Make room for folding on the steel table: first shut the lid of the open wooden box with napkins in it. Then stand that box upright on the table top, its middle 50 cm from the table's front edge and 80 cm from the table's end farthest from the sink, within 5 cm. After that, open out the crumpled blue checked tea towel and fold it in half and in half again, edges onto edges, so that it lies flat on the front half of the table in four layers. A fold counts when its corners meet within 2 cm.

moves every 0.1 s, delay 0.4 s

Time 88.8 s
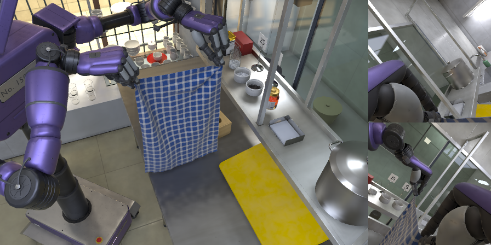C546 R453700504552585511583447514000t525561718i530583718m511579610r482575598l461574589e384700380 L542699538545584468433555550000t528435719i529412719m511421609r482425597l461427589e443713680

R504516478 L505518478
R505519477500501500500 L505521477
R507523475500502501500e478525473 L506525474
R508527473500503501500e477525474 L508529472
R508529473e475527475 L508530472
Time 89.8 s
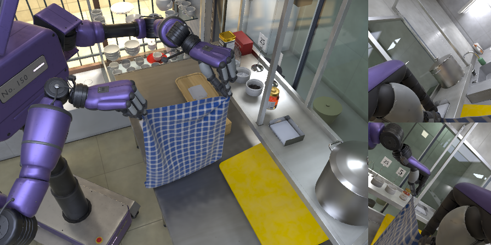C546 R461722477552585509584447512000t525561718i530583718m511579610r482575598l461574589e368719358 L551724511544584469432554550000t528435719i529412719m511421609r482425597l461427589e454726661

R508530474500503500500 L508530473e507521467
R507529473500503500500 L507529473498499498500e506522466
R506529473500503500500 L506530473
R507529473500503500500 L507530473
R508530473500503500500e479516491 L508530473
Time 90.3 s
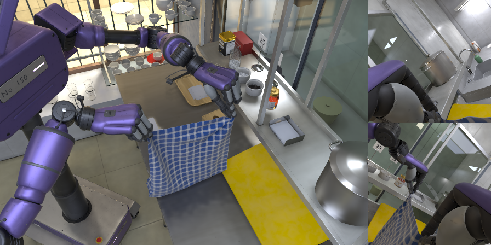C546 R467741461551586506585448506000t526561718i530583718m511579610r482575598l461574589e353733347 L556743494544584469432554550000t528435719i529412719m511421609r482425597l461427589e458737646

R508530474501503501500e480514491 L508530473
R508530473501503501500e481514493 L507530473
R508530473500503500500e482515494 L507530473
R508529474500503500500e484514496 L507529473
R507529474500504500500e485514497 L507529474
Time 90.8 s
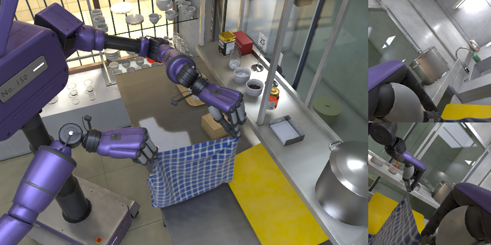C546 R472758445550586504586450501000t526561718i530583718m511579610r482575598l461574589e341742341 L561760479544584468432554550000t528435719i529412719m511421609r482425597l461427589e460747631

R507526475e487512498 L507526476498499498500
R504521481500502499500e491509499 L505521482
R503514487500502500500e496508501 L503514488
R501505495e501505503 L501504495
Re504502503
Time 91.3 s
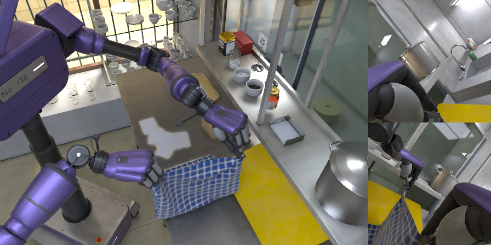C546 R477774430549587502587451497000t526561718i530583718m511579610r482575598l461574589e331748337 L566776464544584468432554549000t527435719i529412719m511421609r482425597l461427589e460755616

L498498502
hold
hold
hold
hold
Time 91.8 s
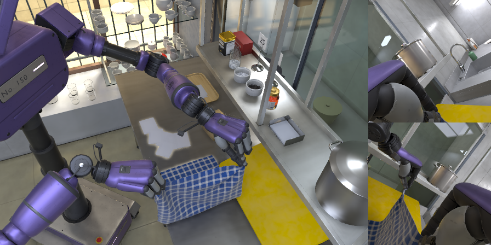C546 R478778427549587501587451495000t526561718i530583718m511579610r482575598l461574589e329750337 L567780460545583468433556548000t527435719i529412719m511421609r482425597l461427589e459758613

R499498502
hold
hold
hold
hold
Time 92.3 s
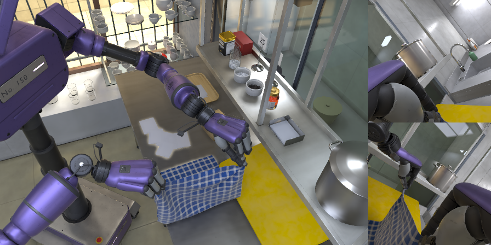C546 R478778427549587501587451495000t526561718i530583718m511579610r482575598l461574589e329750337 L567781460546583467433556548000t527435719i529412719m511421609r482425597l461427589e459758613

hold
hold
hold
hold
hold
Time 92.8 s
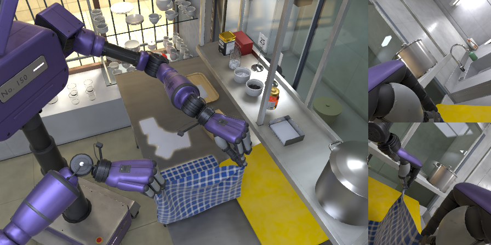C546 R478778427549587501587451495000t526561718i530583718m511579610r482575598l461574589e329750337 L567781460546583468433556548000t527435719i529412719m511421609r482425597l461427589e459758613

hold
hold
hold
hold
hold
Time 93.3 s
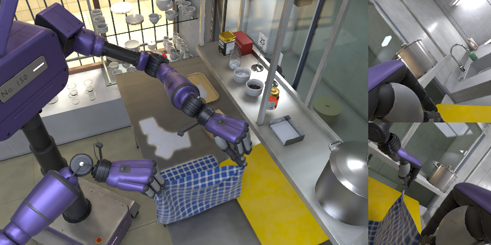C546 R478778427549587501587451495000t526561718i530583718m511579610r482575598l461574589e329750337 L567781460546583468433556548000t527435719i529412719m511421609r482425597l461427589e459758613

hold
R496492507 L497492507
R494485514 L494484514
R492476523e520494509 L492475523
R490471531e526491511 L491470530
R489467533e530489514 L490467532
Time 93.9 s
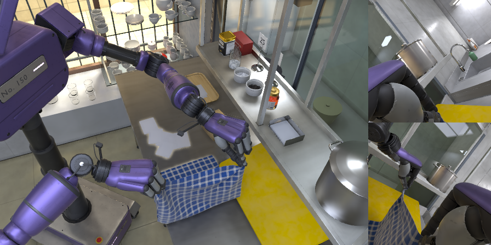C546 R478777428550587501587451495000t526561718i530583718m511579610r482575598l461574589e330750337 L567780461546583468433556548000t527435719i529412719m511421609r482425597l461427589e459758614

R489468534e532489516 L490467532
R490467534e533487517 L490466532
R489468535e532486517 L490466532501500502500
R489466534e532485520 L490465533
R489466534e531484520 L490465533
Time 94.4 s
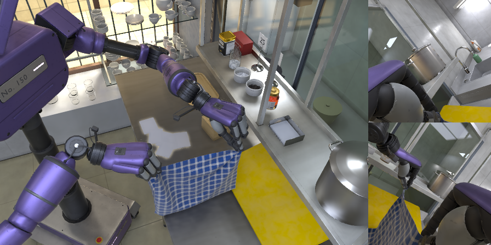C546 R474764440550586501586450495000t526561718i530583718m511579610r482575598l461574589e338747341 L563766474547582467433557548000t527435719i529412719m511421609r482425597l461427589e459753625

R489466535e531483521 L490465533
R489467534e530482522 L490465533
R489467534e529482523 L490465533
R489466534e528482525 L490465533
R488466534e526481524 L490464533
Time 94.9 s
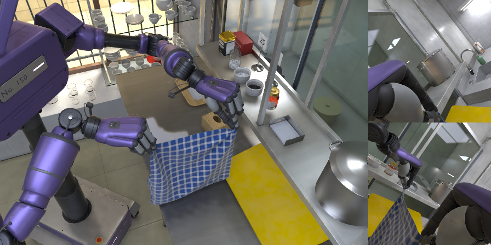C546 R468745459550587501586450495000t526561718i530583718m511579610r482575598l461574589e358738353 L557746493547582467433557547000t527435719i529412719m511421609r482425597l461427589e457742645

R488466534500500500500e525479526 L490464533
R489467534e523480525 L489464533
R489468534 L489465534
R489468534499499500500 L490466534
R489469533499497500500e514479520 L491467533501501501500e496482512
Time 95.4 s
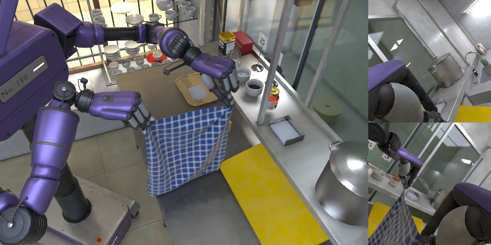C546 R463730475550587501587450495000t526561718i530583718m511579610r482575598l461574589e371728364 L553730508547582467433557547000t527435719i529412719m511421609r482425597l461427589e454733657

R490472529499496500500e507468507 L490471530e496483511
R490476525500495499500e499457494 L491474527500501501500
R490479524500493499500e493454487 L492477525500502501500e501496498
R491479523500492499500e490458485 L492478525e497493505
R491479523500491500500e492475489 L492480527500502501500
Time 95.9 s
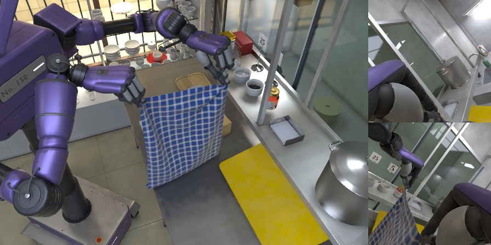C546 R458713492550587501587450497000t526561718i530583718m511579610r482575598l461574589e384714381 L548713526546583467433556548000t527435719i529412719m511421609r482425597l461427589e449722671

R491479523501491500500e495492492 L492479527
R491484520501492500500e497503493 L492482523500502501500
R494488514501494499500e498509494 L494486516
R497493507501496499500e497512491 L497492509
R498497502
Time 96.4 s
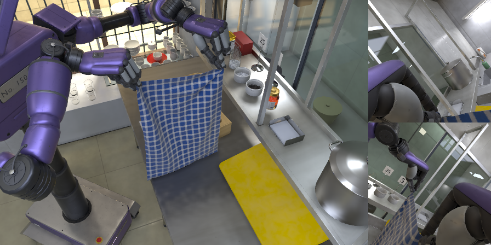C546 R454702505550586506586449509000t525561718i530583718m511579610r482575598l461574589e384688382 L543702539545583466434556550000t528435719i529412719m511421609r482425597l461427589e441715682

hold
hold
hold
hold
hold
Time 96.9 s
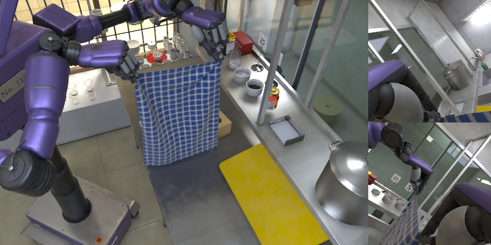C546 R452698511550586509585449515000t525561718i530583718m511579610r482575598l461574589e385685384 L542698544543583465435556551000t528435719i529412719m511421609r482425597l461427589e437712687

R498499501 L498498501
hold
hold
hold
hold
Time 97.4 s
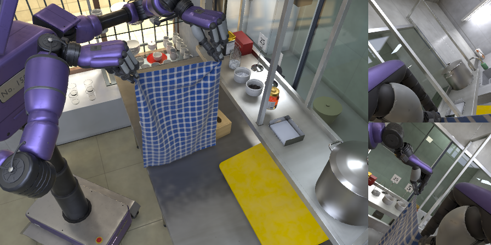C546 R452698511550586510585449515000t525561718i530583718m511579610r482575598l461574589e385686384 L542698544543583465435556551000t528435719i529412719m511421609r482425597l461427589e437712686

R498499501
hold
hold
hold
hold
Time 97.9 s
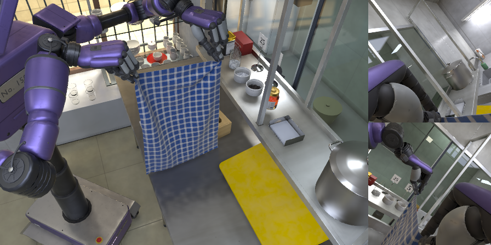C546 R452698511550586510585449515000t525561718i530583718m511579610r482575598l461574589e385686384 L542697544543583465435556551000t528435719i529412719m511421609r482425597l461427589e437712686

hold
hold
hold
hold
hold
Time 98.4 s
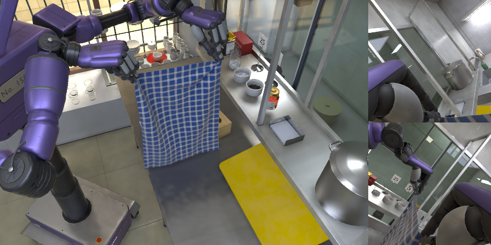C546 R452698511550586510585449515000t525561718i530583718m511579610r482575598l461574589e385686384 L541697544543583465435556551000t528435719i529412719m511421609r482425597l461427589e437712686

hold
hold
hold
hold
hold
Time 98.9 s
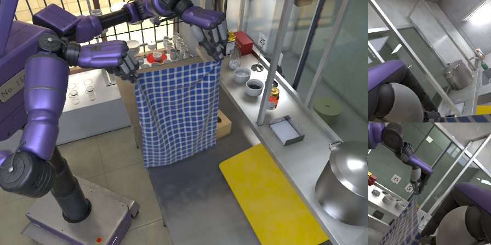C546 R452698511550586510585449515000t525561718i530583718m511579610r482575598l461574589e385686384 L541697544543583465435556551000t528435719i529412719m511421609r482425597l461427589e437712686

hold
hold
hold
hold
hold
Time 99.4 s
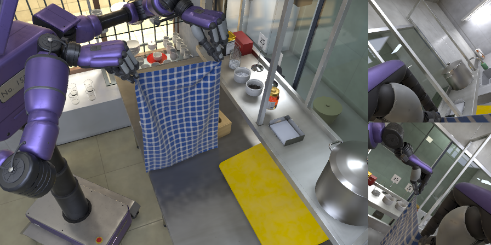C546 R452698511550586510585449515000t525561718i530583718m511579610r482575598l461574589e385686384 L541697544543583465435556551000t528435719i529412719m511421609r482425597l461427589e437712686

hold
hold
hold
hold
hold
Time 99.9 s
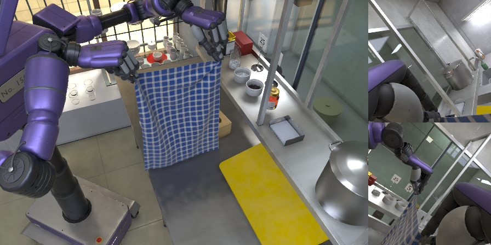C546 R452698511550586510585449515000t525561718i530583718m511579610r482575598l461574589e385686384 L541697544543583465435556551000t528435719i529412719m511421609r482425597l461427589e437712686

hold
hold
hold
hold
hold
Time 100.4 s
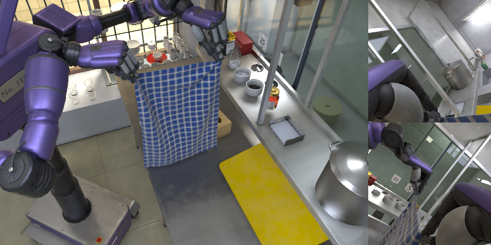C546 R452698511550586510585449515000t525561718i530583718m511579610r482575598l461574589e385686384 L541697544543583465435556551000t528435719i529412719m511421609r482425597l461427589e437712686

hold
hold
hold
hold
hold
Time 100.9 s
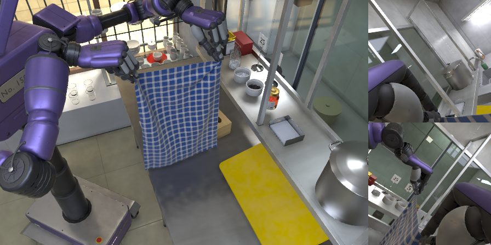C546 R452698511550586510585449515000t525561718i530583718m511579610r482575598l461574589e385686384 L541697544543583465435556551000t528435719i529412719m511421609r482425597l461427589e437712686

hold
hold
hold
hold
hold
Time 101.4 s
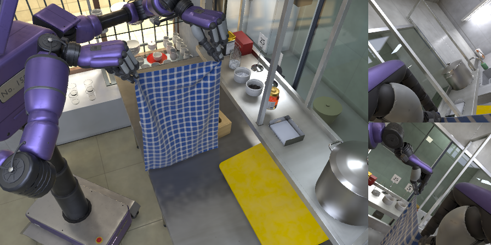C546 R452698511550586510585449515000t525561718i530583718m511579610r482575598l461574589e385686384 L541697544543583465435556551000t528435719i529412719m511421609r482425597l461427589e437712686

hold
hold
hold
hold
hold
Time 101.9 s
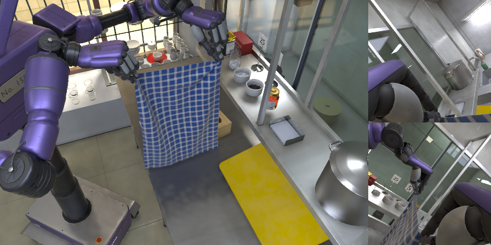C546 R452698511550586510585449515000t525561718i530583718m511579610r482575598l461574589e385686384 L541697544543583465435556551000t528435719i529412719m511421609r482425597l461427589e437712686

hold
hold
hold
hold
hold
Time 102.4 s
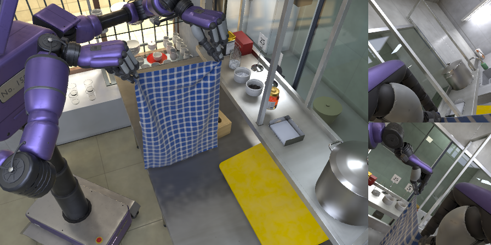C546 R452698511550586510585449515000t525561718i530583718m511579610r482575598l461574589e385686384 L541697544543583465435556551000t528435719i529412719m511421609r482425597l461427589e437712686

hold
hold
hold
R501505494 L502504494
R505511487 L505511487
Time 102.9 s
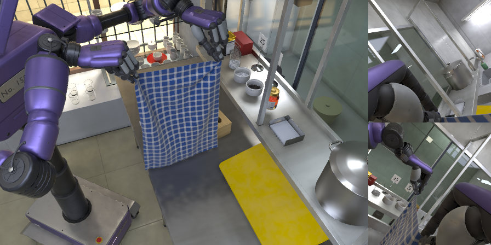C546 R452698511550586510585449515000t525561718i530583718m511579610r482575598l461574589e385686384 L541697544543583465435556551000t528435719i529412719m511421609r482425597l461427589e437712686

R508517480 L508517480
R509519477 L510518477
R509518478 L509518478
R507518480e484524473 L507518480
R506519480 L506519480
R507522477500502500500 L507522477
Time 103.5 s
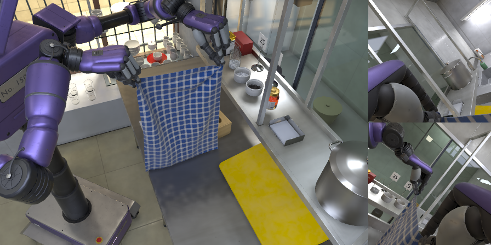C546 R455704504550586509585449515000t525561718i530583718m511579610r482575598l461574589e381693376 L545703538543583465434555552000t528435719i529412719m511421609r482425597l461427589e442715681

R509526473 L508526474
R509530473501503501500 L508530471
R508531472501503501500e479527476 L508530471499499498500
R507530472500503500500 L507531472
R506530472500503500500 L506530472e514522466
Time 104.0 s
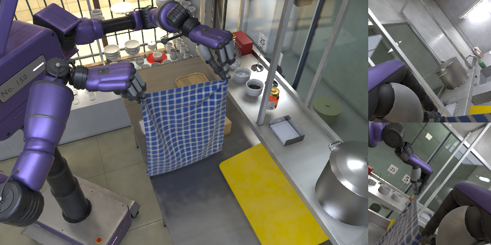C546 R460715492550586509585449514000t525561718i530583718m511579610r482575598l461574589e374704364 L550714526543584465434555552000t528435719i529412719m511421609r482425597l461427589e448722671

R507531473500504501500 L507530471499499499500e514521465
R508531472500504501500 L507531471499498499500e512523465
R509531472500503500500 L507532472
R508530472500503500500 L507530472
R506531473500503500500e479521486 L506530471
